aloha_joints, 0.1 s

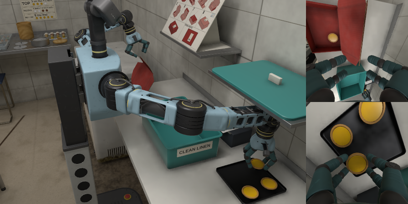R joints 90 58 -101 61 96 -80 -145, 544 -466 911, 0 0 -100, -84 54 0, 40, tips 19 -27 131, 19 28 131, -19 28 131, -19 -28 131. L joints 91 101 -52 140 -66 95 44, 319 304 1132, 31 -14 -94, 95 4 31, 41, tips 19 28 113, 19 -29 113, -19 -29 113, -19 28 113. Torso joints 698. Base. Camera -83 -1040 1602, 29 83 -48, 94 -34 -1
[1.586, 1.770, -0.915, 2.439, -1.152, 1.661, 0.769, 0.36, 0.019, 0.028, 0.113, 0.019, -0.029, 0.113, -0.019, -0.029, 0.113, -0.019, 0.028, 0.113, 1.571, 1.006, -1.765, 1.060, 1.668, -1.395, -2.530, 0.35, 0.019, -0.027, 0.131, 0.019, 0.028, 0.131, -0.019, 0.028, 0.131, -0.019, -0.028, 0.131, 0.698, 0.000, 0.000, 0.000]

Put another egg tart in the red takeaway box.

[1.571, 1.771, -0.897, 2.438, -1.149, 1.661, 0.769, 0.36, 0.019, 0.028, 0.113, 0.019, -0.028, 0.112, -0.019, -0.029, 0.113, -0.019, 0.029, 0.113, 1.659, 1.232, -1.827, 1.410, 1.630, -1.402, -2.291, 0.22, 0.018, -0.024, 0.130, 0.019, 0.024, 0.130, -0.019, 0.023, 0.130, -0.019, -0.023, 0.130, 0.697, 0.000, 0.000, 0.000]
